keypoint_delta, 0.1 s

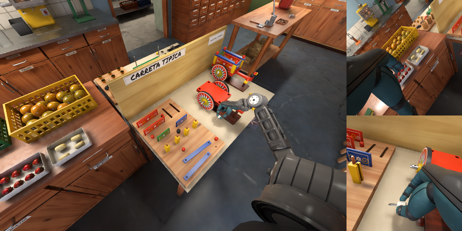R 290 658 467, -29 93 -21, -57 1 82, 3, tips 15 32 124, 17 57 126, 6 44 66, -10 42 59. L -463 262 -193, 0 100 0, 33 0 -94, 96, tips 15 12 123, 21 -106 124, 4 -106 125, -13 -107 122. Base. Head -48 55. Camera 1603, 0 81 58, 100 0 0

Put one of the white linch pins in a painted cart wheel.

R457469506547514539551514531t501506498i501495499m500500501r500500501 L500500500 B500500500
